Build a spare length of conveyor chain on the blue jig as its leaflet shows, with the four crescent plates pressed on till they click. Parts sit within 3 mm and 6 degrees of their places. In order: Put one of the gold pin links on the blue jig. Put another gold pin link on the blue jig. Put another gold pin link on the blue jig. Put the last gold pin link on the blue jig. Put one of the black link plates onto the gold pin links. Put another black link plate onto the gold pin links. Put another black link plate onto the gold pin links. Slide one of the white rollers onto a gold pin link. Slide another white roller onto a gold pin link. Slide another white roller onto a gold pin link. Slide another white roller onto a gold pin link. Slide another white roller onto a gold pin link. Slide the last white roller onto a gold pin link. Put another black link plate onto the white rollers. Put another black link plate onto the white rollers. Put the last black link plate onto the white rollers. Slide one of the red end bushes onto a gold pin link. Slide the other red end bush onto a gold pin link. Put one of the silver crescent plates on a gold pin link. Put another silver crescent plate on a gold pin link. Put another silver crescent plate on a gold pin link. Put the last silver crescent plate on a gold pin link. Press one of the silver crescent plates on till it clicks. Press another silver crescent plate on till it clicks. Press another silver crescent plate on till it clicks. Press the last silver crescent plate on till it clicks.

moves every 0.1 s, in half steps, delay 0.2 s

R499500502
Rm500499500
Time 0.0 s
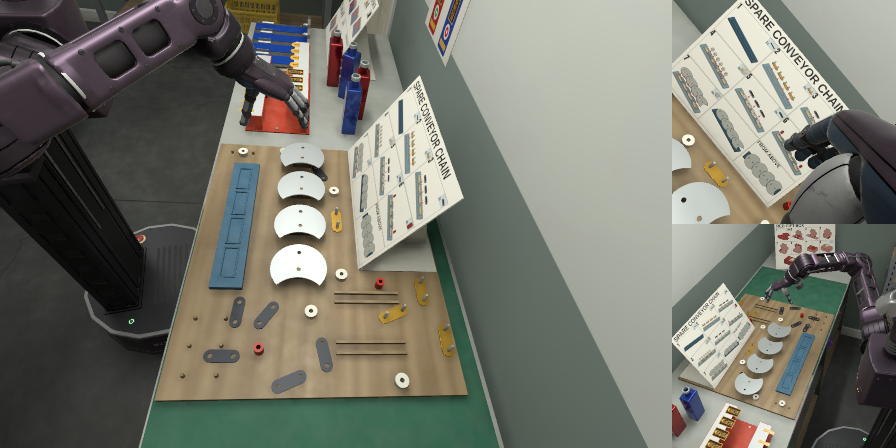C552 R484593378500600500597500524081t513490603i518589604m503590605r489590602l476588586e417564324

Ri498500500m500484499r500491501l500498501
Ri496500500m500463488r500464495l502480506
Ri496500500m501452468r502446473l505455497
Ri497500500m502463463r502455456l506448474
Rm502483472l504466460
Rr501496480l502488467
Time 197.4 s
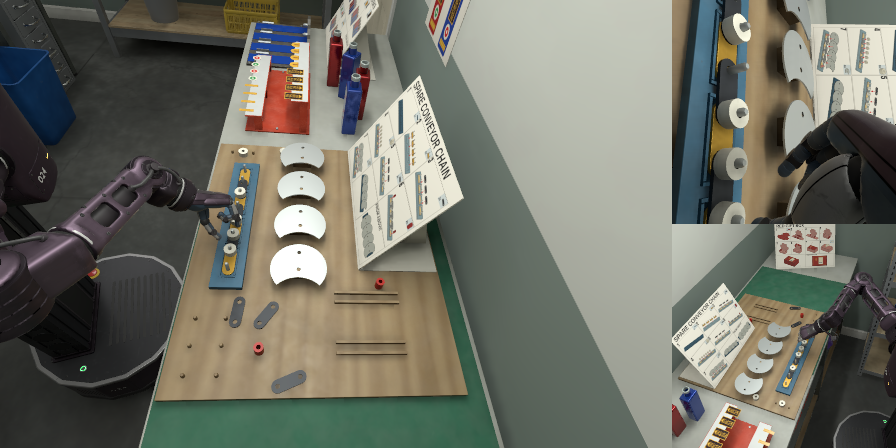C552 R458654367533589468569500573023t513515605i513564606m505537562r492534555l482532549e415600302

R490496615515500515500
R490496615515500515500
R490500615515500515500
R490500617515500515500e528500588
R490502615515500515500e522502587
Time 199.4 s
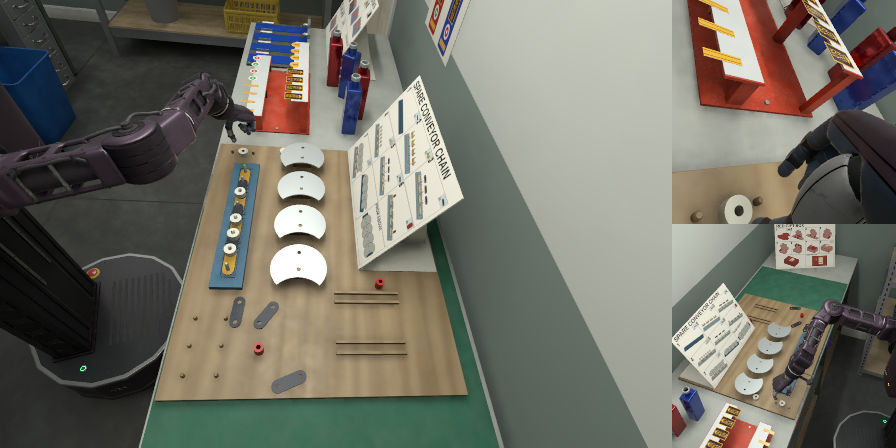C552 R452657446500600500569500573023t513515605i513564606m505537562r492533556l483533550e431603362

R497534501
R496536500
R496532500e501510503
R497530501
R497524501
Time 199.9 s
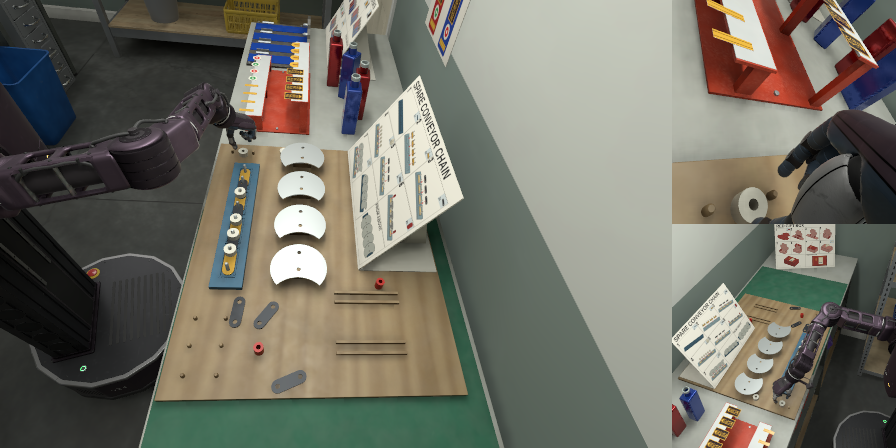C552 R452665446500600500569500573023t513515605i513564606m505537562r492533556l483533550e432607362

R497518501
R497514501
R497508501
hold
hold
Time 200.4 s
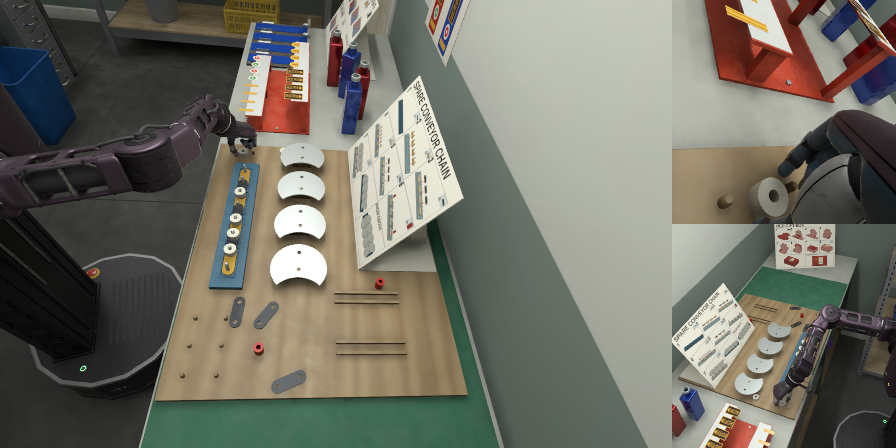C552 R452671446500600500569500573023t513515605i513564606m505537562r492533556l483533550e432610363

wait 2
Rt500505500i500494500
hold
Rt500505500i500494500
Rt500504500i500494500
Rt500504500i500494500
Rt500502500i500496500
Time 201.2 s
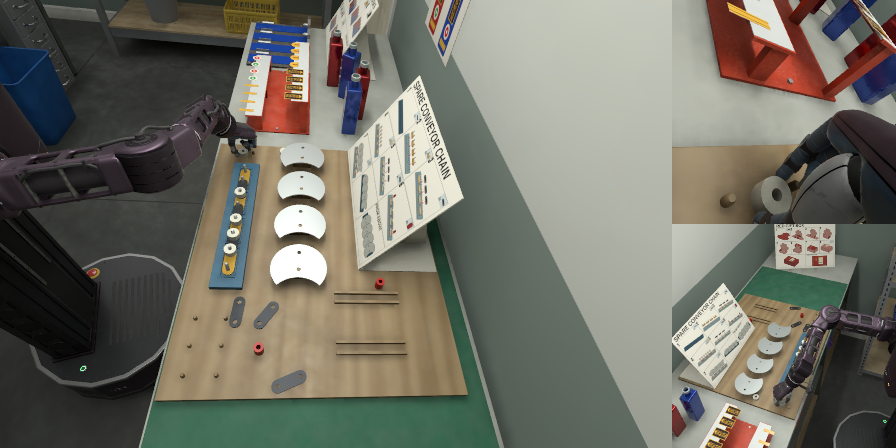C552 R452671446500600500569500573015t513520605i513558606m505537562r492533556l483533550e432610363

Rt500504499i501495498r500500499
Rt500508498i501492497m500500497r500500497l500500498
hold
Rt501510498i501492498l500500498
Rm500500497r500500498l500500498
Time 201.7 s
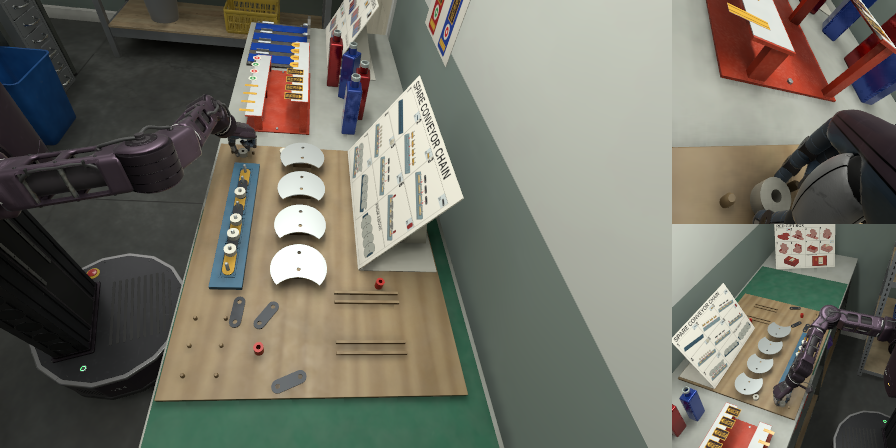C552 R452671446500600500569500573013t513520605i513555605m505537561r492533554l482533549e432610363

Rr500500498
Rt500508498m500500497r500500498l500500498
hold
Ri501491498m500500497r500501498l501501498
hold
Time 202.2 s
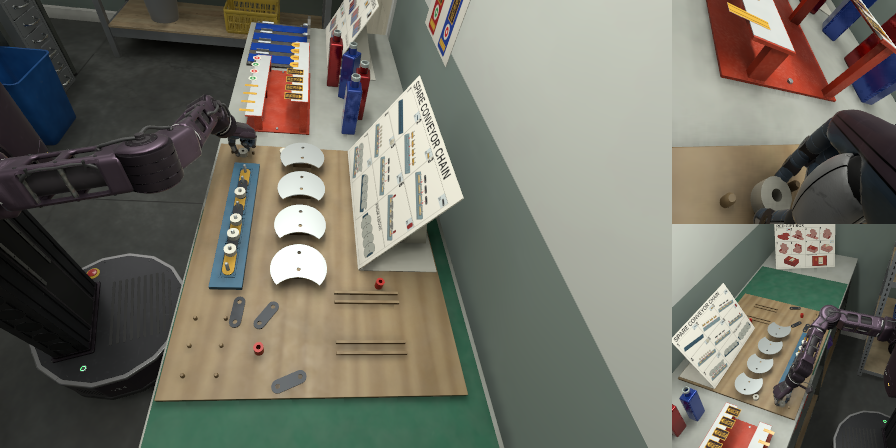C552 R452671446500600500569500573012t513521604i513556605m505537556r492533551l482533546e432610363

hold
R497492501
R497486501m500501500r500501499l499501499
R496474500
R496464500
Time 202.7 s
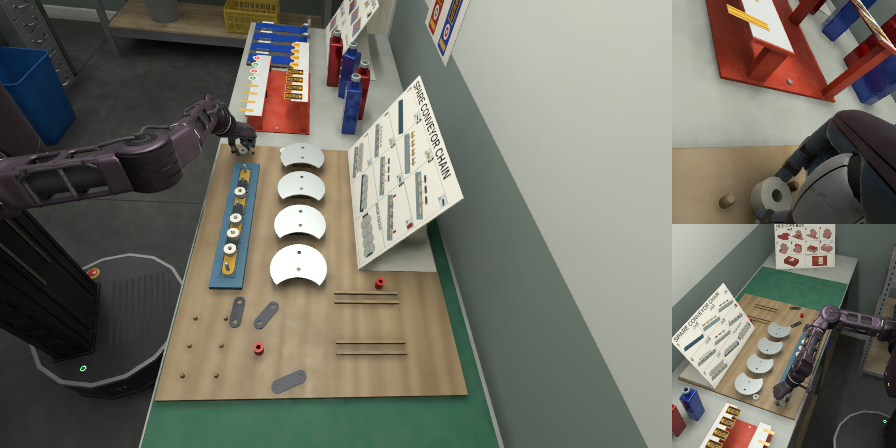C552 R452669446500600500569500573013t513521604i512555605m505537554r492535549l482535544e432609363

R498450499
R499444497
R501444483
R502448464
R506458435e500470433
